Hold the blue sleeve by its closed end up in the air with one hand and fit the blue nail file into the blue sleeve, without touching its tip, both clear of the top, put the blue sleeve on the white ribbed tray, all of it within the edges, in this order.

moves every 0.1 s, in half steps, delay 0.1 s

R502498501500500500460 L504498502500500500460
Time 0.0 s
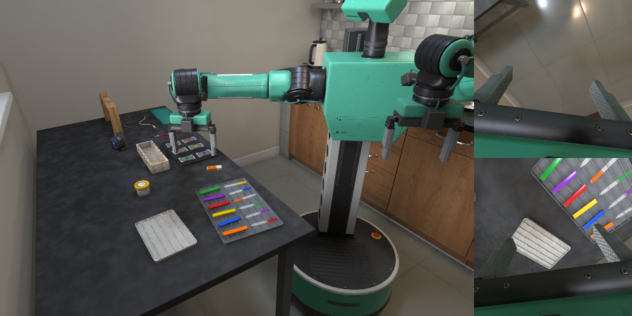C528 R462606457499600500599500484110e456578546 L594583398501600500599500484110e684539420

R504498502500472500460 L496502509499504502460
R504498502500432500460 L485508522496512504460
R503496504500402500465 L470516539493520505467
R501496503500394500500 L459522551491528509500
R502498501500392500500 L454526557490530511500
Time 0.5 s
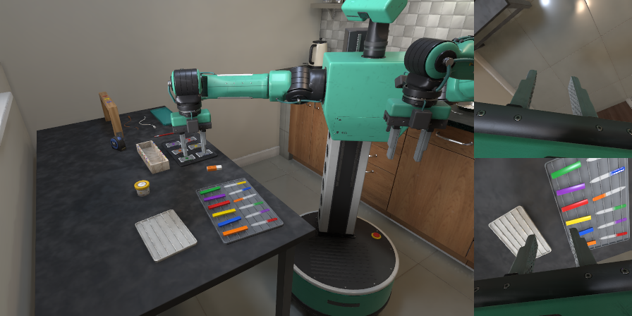C528 R462606457500600500594500535046e456578546 L589586403498600497597502474046e683540420

R502498501500394500500 L454528557490532511500
R504496502500394500500 L454528557490532511500e476514495
R504498502500392500500 L451528558490532511500e475510497
R508504506499416497500 L452526561492532512500
R517516511500452491500 L452526561492532512500
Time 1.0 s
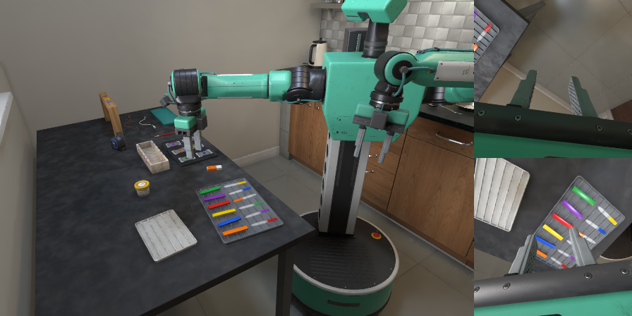C528 R462606457500600500526500597046e456578546 L576593418486599490585507447046e678543418

R528530516501476485500 L453526559490532511500
R537542520502478479500 L451526558490534511500
R539548524503478475500 L451526558490532511500
R541548525504476473500e503510517 L452526561490532511500e460514500
R543548526504476473500 L452526561490532511500e459512502
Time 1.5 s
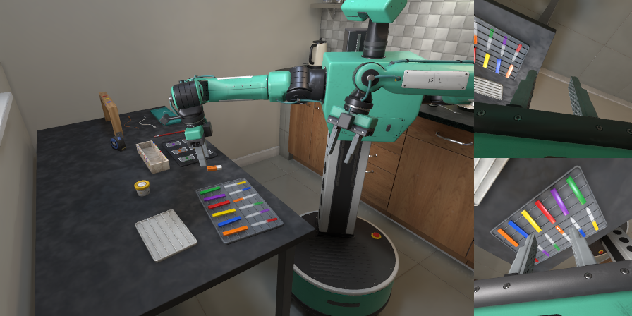C528 R470616461516599504500496600046e457583550 L563601433474596488565508424046e669548418

R545548527504476473500 L452526561490532511500
R543546526503476472500 L452526561490532511500
R540548527503476472500 L452526561490532511500
R540548527504476473500 L452526561490532511500
R540546527504474473500 L452526561489532513500
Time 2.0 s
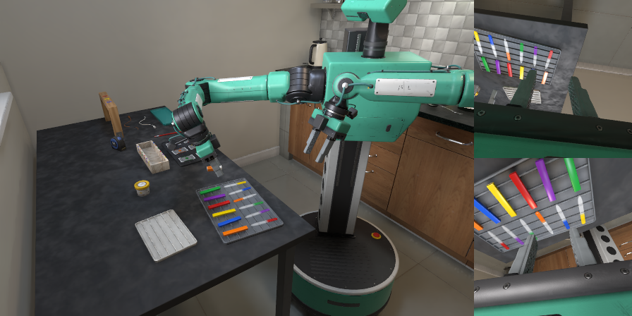C528 R480630468538592513477496597046e458585553 L550608449462592489539506408046e658552418

R539544526503476475500 L456524558492532512500
R537542525503478477500 L456524557493530510500
R531534520503482479500 L464518547493524510500e462512510
R523526516502486483500e497494487 L472514538494520508500
R516514512500492491500e499500493 L486506524496512504500
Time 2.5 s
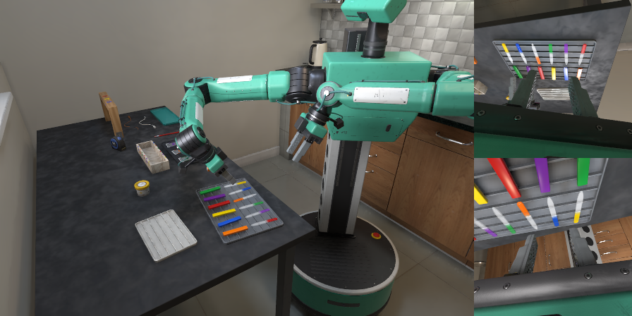C528 R489641473552581526458499591046e458584552 L538614462452587494515501401046e646557420

Re500502500
R504498502500500500500 L501498503
hold
hold
hold
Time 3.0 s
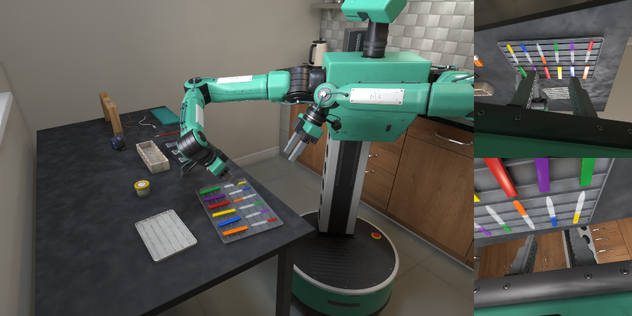C528 R490643474554580527455500590046e457584552 L537615464450587494511500401046e644557421

L503498504
R504494502 L504496504
hold
hold
hold
R515510510500500500476
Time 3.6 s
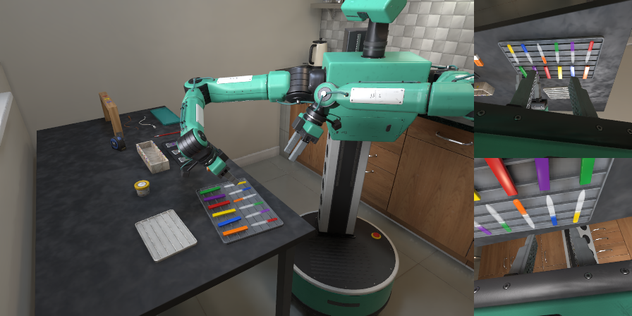C528 R491642474554580527456500590046e457585552 L537615464450587494511500401046e644557421

R530524517e504516511
R545538527e506526519
R551544527499500502500e506524519
R542544523e503508508
R525536512
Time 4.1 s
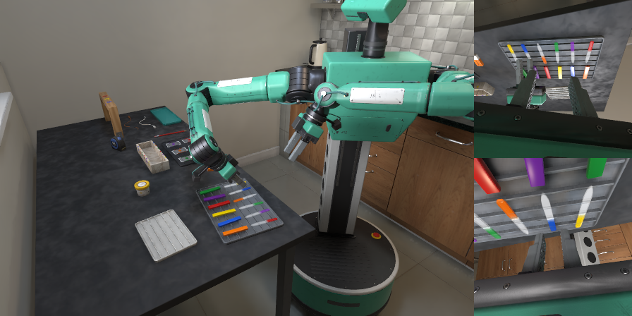C528 R500651479553580527455500589022e459589555 L537615464450587494511500401046e644557421

R509524504
R503514504
R501506503
hold
hold
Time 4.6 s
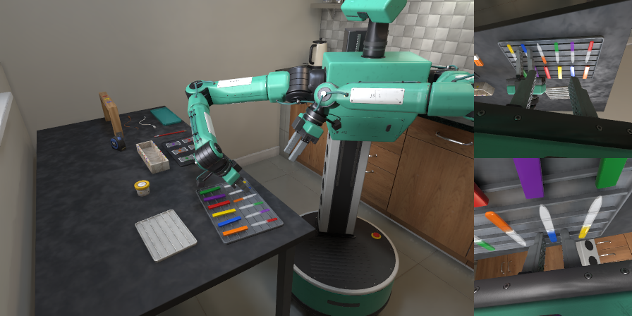C528 R501656480553580527455500590022e458589555 L537615464450587494511500401046e644557421

R502496501499500502478
hold
hold
hold
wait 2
R502476501 L496502504
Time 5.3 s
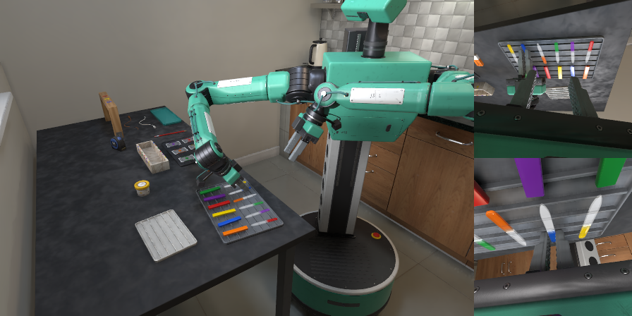C528 R501656480553581527455500590009e459589555 L537615464450587494511500401046e644557421

R504452500 L490508506
R515430487500506500500 L482512509
R530422470501516498500 L475514510
R546428451501524498500 L473516509
R557442439501530498500 L472518511
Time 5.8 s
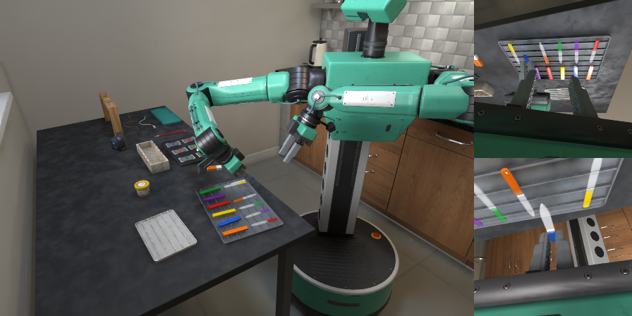C528 R505642476555580522462500593009e459590555 L532618466451587494511500401046e640559422

R559452435500532500500 L475516510
R554460440500530500500 L479514512
R545468453500526500500 L483510507
R535476466498520499500 L488506507
R519486480 L494502504
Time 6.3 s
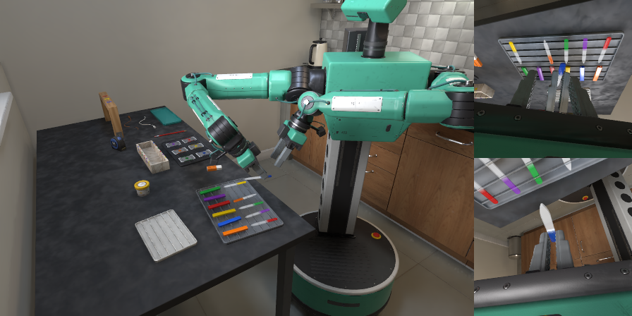C528 R518631461559580509486499599009e456578544 L526622468451587494511500401046e634562425

hold
R502498501
hold
L504500500500500500486
L507508490
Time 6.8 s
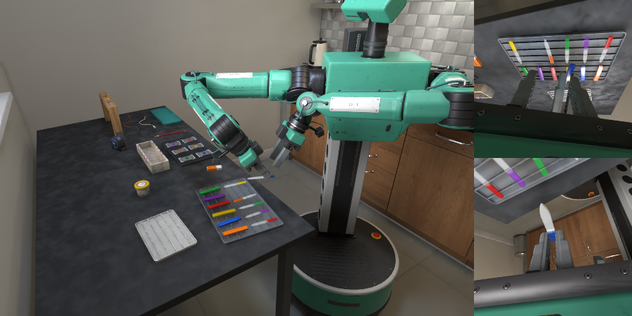C528 R519630459560580506489500599009e456576543 L525622468450587494511500401046e633562425

L511518478
L511528468500502500500
L511534463
L504532473e510514494
L497524487e495510502
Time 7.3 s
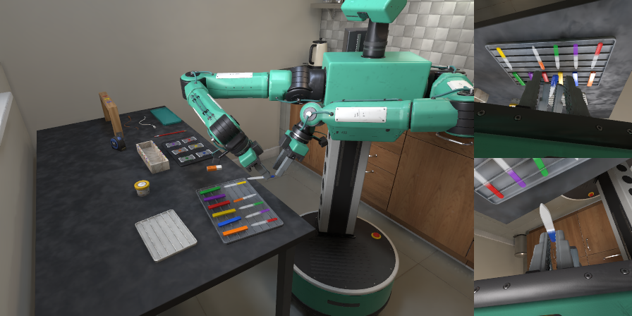C528 R519630459559580507489500599009e456576543 L527629461451587495510500401032e636566423

L492516498
L495510502
L497504501
hold
hold
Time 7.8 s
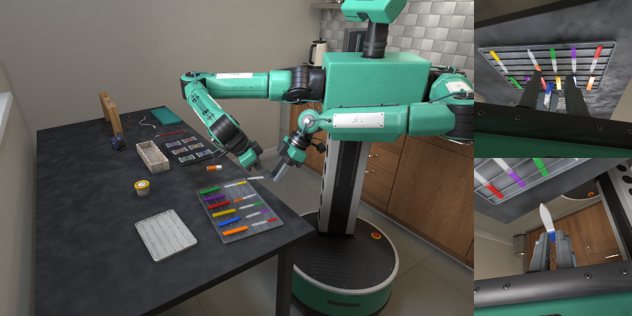C528 R519630459559580506489500599009e456576543 L525633460451587495510500401032e635568423

hold
L501496503
L500494504
L498494504
L498496504
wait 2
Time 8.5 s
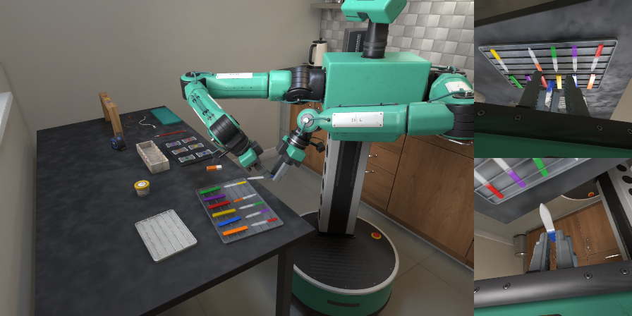C528 R519630459559580506489500599009e456576543 L525632460451587495510500401032e635568424

L503498504500498500468
hold
hold
L502498501
hold
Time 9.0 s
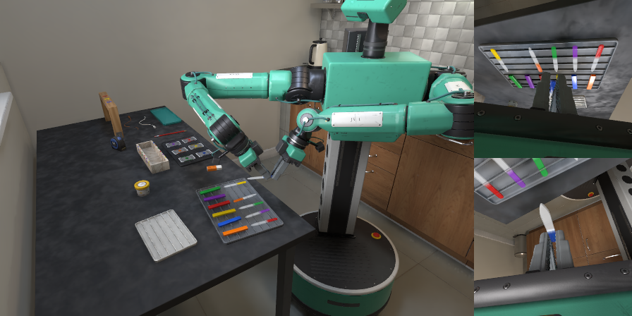C528 R519630459559580507489500599009e456576543 L525632461451587494511500401009e634568424

hold
R504498502500500500521
hold
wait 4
R493476501500500500516
R481458497
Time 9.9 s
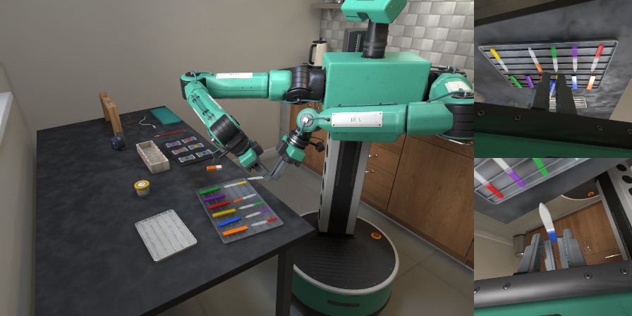C528 R520630459560580507489500599030e456576542 L525632461451587495511500401009e634568424

R461452483499496502500
R444466468500488504500
R434490452499484506500
R432516444497480505500e502432428
R431528441497480505500e507438419
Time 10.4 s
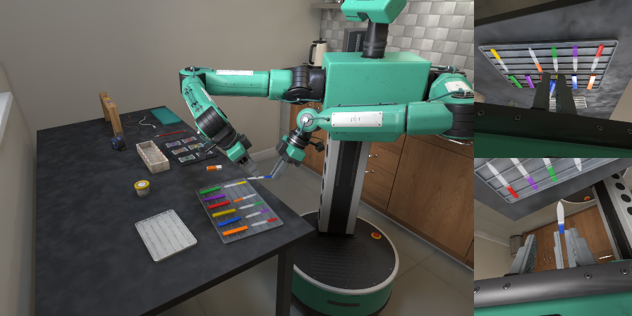C528 R508622452557581510482500598046e456569537 L525632461451587494511500401009e634568424

R433532442497480505500e510450411
R431532441496480507500e515458407
R434536443496478507500e517470410
R447546454496480507500e519480416
R462556468496482507500e520484423
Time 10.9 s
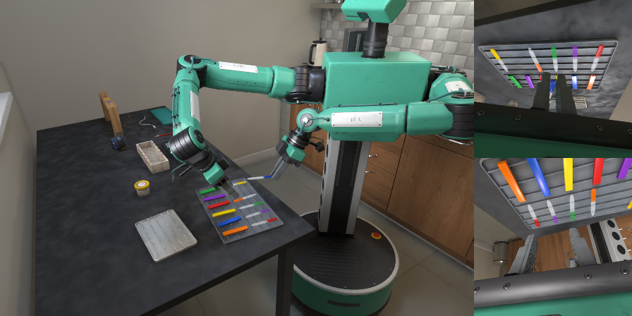C528 R490631437550584519464500593046e458557516 L525632461451587495511500401009e634568424

R478554485499488506500e516492445
R493544496497492505500e509502464
R501526503498496504500
hold
hold
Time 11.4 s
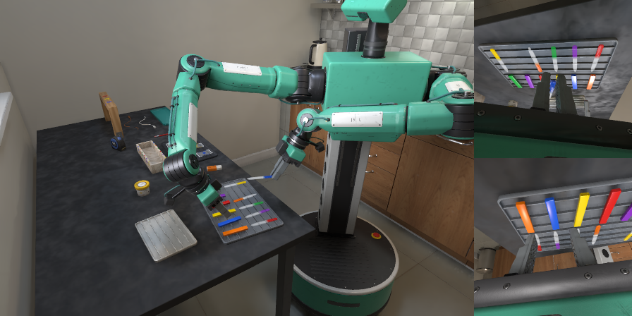C528 R484643432545586523454500589046e462555504 L525632461451587495511500401009e634568424

hold
R494518499499500502480
R487538498e506510474
R486548497497500501500e509506469
R490542497e509504473
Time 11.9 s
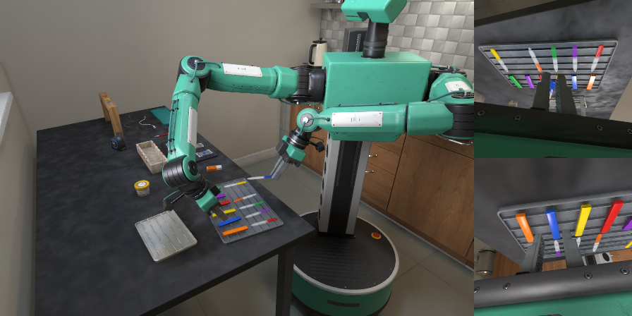C528 R482649432544587523454500589026e462556502 L525632461451587494511500401009e634568424

R496530500
R501518503499500502500
R504506502
hold
R501498503
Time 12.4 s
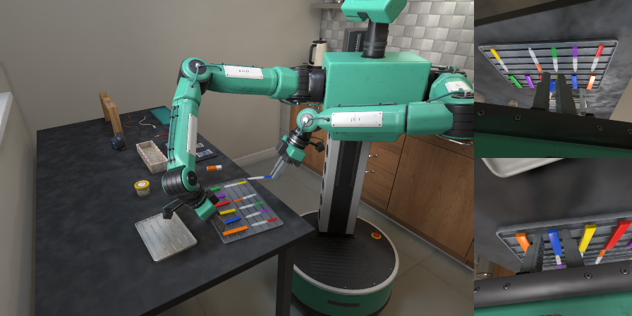C528 R481655431543587522454501589026e463557498 L525632461451587495511500401009e634568424

R501498503500500500474
hold
hold
hold
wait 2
R502472501 L513480502499504502500
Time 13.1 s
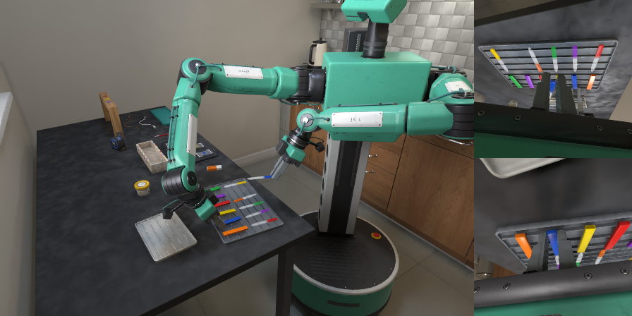C528 R481655432544587522454501589014e463557499 L525632461451587495511500401009e634568424

R504444502499502502500 L524460501499508502500
R514414512499508502500 L537438498500512500500
R527400527500514500500 L546426498500516500500
R539398539501520498500 L547418499500518500500
R547406545503524499500 L548418497500516500500e548466488
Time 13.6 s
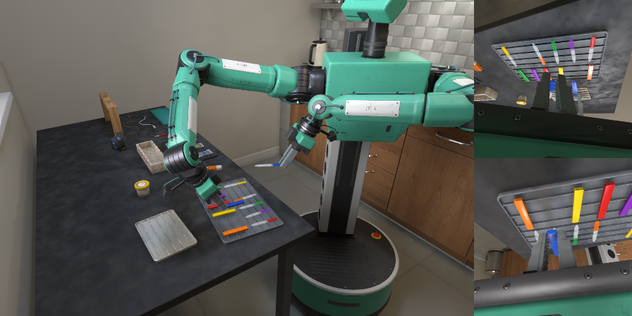C528 R484637435544588518460501592014e461552508 L532619460450586499501500400009e642563421

R552408548503528499500 L546418496500516500500e549462491
R551410550503528499500 L548418497500516500500
R553410551501528498500 L548418497500518500500
R553410551501528498500 L548418497501518498500
R551410550501528498500 L546420496501516498500
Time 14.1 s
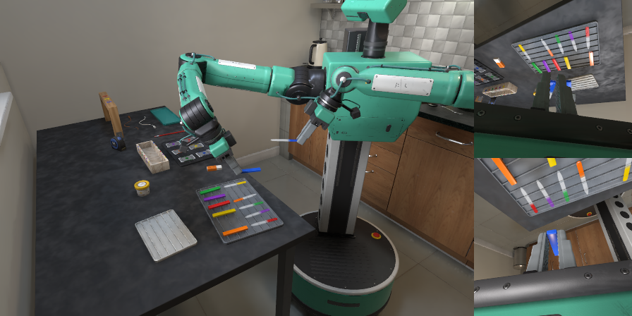C528 R497614447548587506485501599014e457558533 L544598459450587507486499401009e656554418

R551408550503528499500 L546418496500516500500
R550410552503528499500 L548420497500516500500e541480498
R551410550501530498500 L549418495500516500500e538476501
R550410552501530498500 L548418497500516500500e535480502
R550410552503528499500 L548418497500518500500e532482503
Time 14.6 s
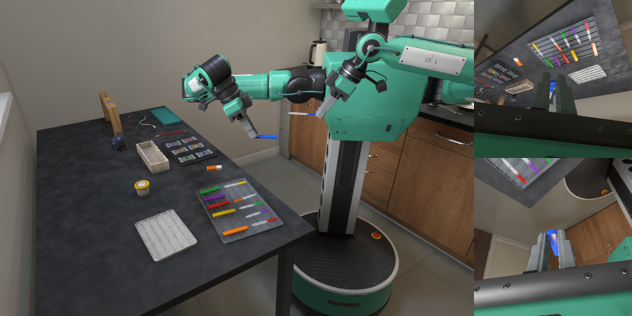C528 R510591459549587493512502599014e456579544 L556577457452587514472500404009e667548418

R551410550503528499500 L548420497500518500500
R551408550501528498500 L549418495500516500500
R551408550501528498500 L550420498500516500500
R550408552501530498500 L550418498500516500500
R551408550501530498500 L547418499500518500500e519478507
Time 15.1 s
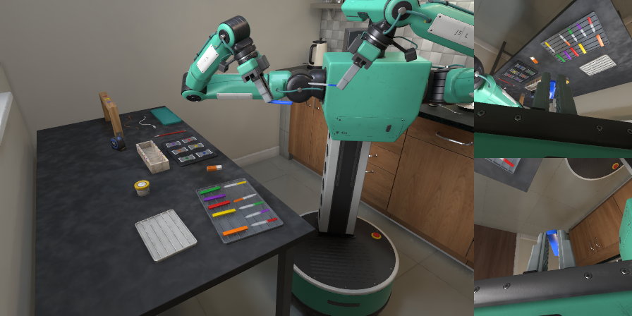C528 R522568471546587481537501593014e456577544 L569556456455587521458500409009e675543419

R551410550501528498500 L544422502500518500500e512476508
R549416546501526498500 L526434511500520500500e492480507
R543422544501524498500 L505450522500524500500e472486506
R534436535501520498500 L487472527500522500500
R525452526501514498500 L479490525500516500500
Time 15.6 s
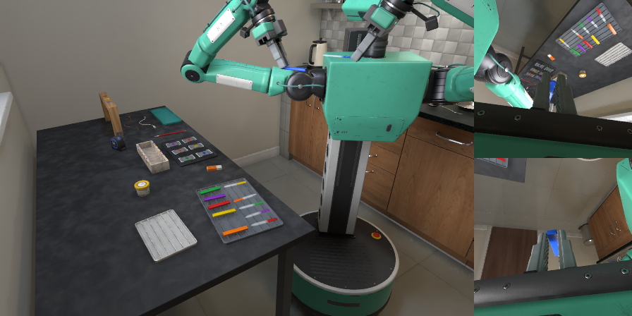C528 R535545484540586469560501580014e459556549 L574539459460587530440500420009e674538421

R515474514501508498500 L486498515
L496500507
hold
hold
R504498502 L499506502500502500500
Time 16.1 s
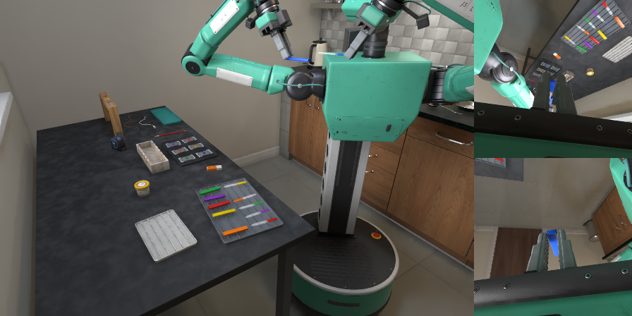C528 R536542486540586468562500578014e460552550 L572539461461587531438500422009e671538421

L493514501
L487522500
L484526501
L486518506
L488508510
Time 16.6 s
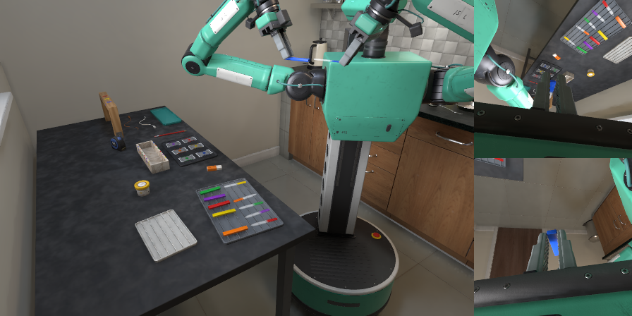C528 R536542485540586468562500578014e460552550 L569544461461587532437500422009e669540420

L494500508500500500500
hold
hold
hold
L501498503
L497498505
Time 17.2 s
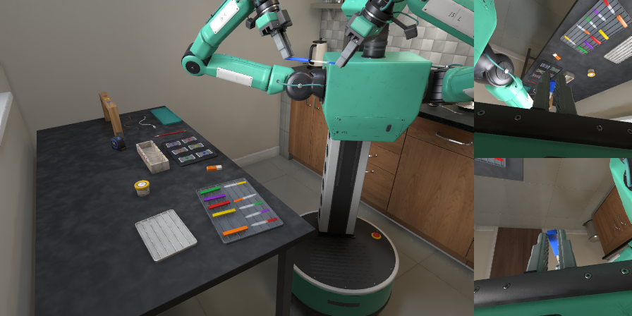C528 R536542485540586468562500578014e460552550 L567545461461587532437500423009e667540420

L496498507
L496498507
L496498507
L499498506
L500498504
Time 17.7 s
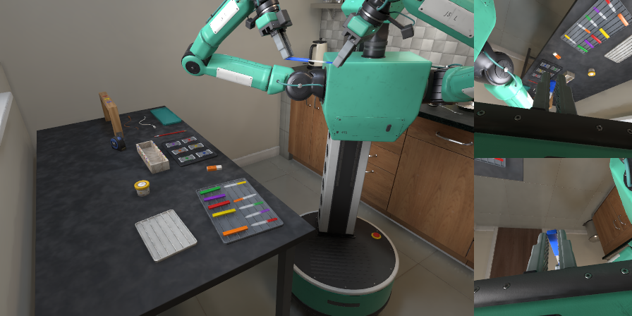C528 R536542485540586468562500578014e460552550 L565544463461587532437500423009e665540421

hold
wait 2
L496498509
L488498516
L477500524e475488510
L470500530e470486512
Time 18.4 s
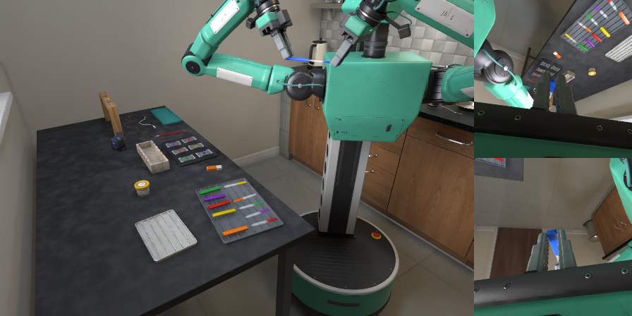C528 R536542485540586468562500578014e460552550 L564544464461587532437500423009e664539421

L467498531
L467498531
L469498531
L470498530
L478498522
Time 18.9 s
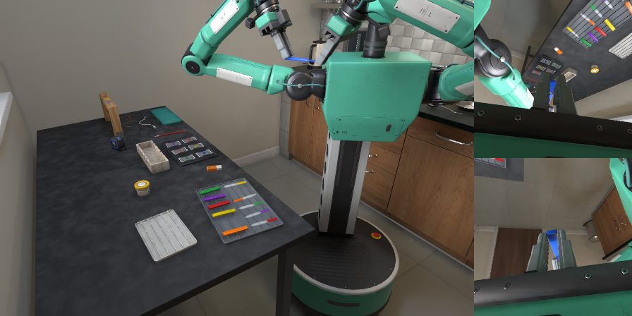C528 R536542486540586468562500578014e460552550 L555545471462587532437500423009e655536425

L488500516
L496498509
L499498506
hold
hold
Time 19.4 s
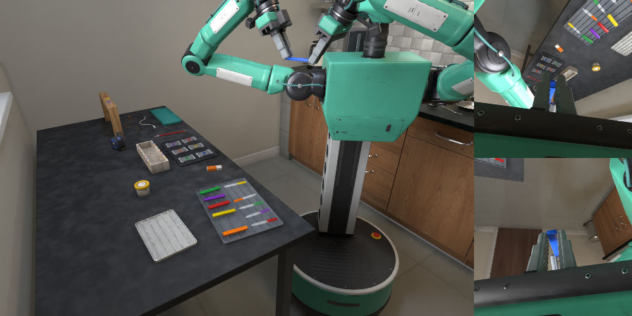C528 R536542486540586469562500578014e460552550 L551544474462587532437500422009e651535426

L496498507
L496498509
hold
hold
hold
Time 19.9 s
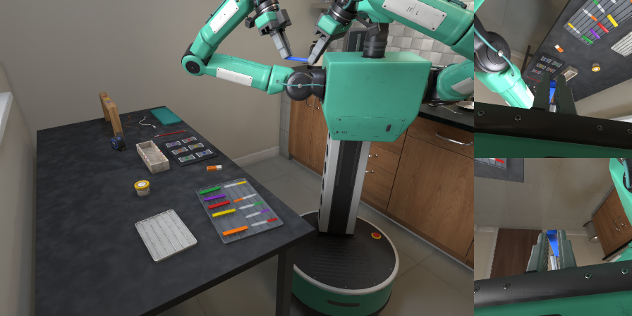C528 R536541486539586469562500578014e460552550 L551544474462587531437500422009e651535426

L500500504
L501500503502500501515
hold
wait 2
L505498503
hold
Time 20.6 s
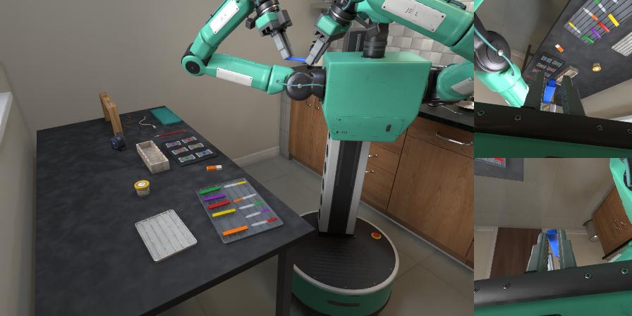C528 R536542485540586468562500578014e460552550 L551545475462587532437501422024e651535426

L504498502
hold
hold
L510498498
R502500501 L518498491
R491514491500508500500 L526498484
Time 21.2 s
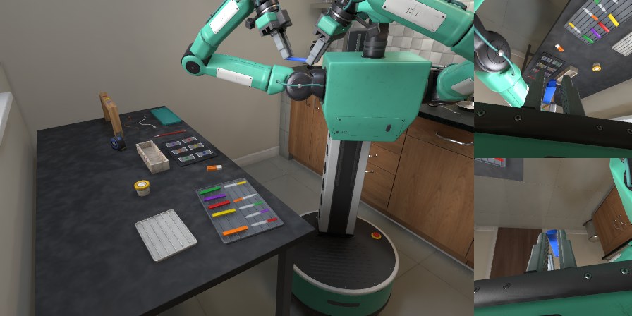C528 R536542486540586468562500578014e460552550 L551545474462587532437501422024e651535426

R475532479500518500500 L530498479e527504491
R456550467499530502500 L531496477e531502491
R444562459499538502500 L530492479
R442568456499540502500 L530490479
R440570455500540500500 L531488477
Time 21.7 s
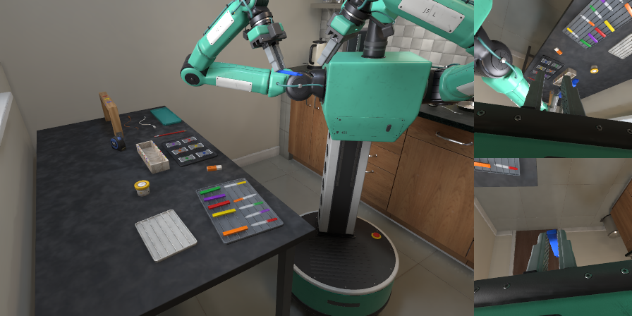C528 R526553478532586460578500562014e456569546 L559544468462587532437501422024e660537423

R440570455499540502500 L531488477
R439570456501542503500 L532486480
R439568456501542503500 L530486484
R439570456499542502500 L528486485
R439570456499540502500 L522490486
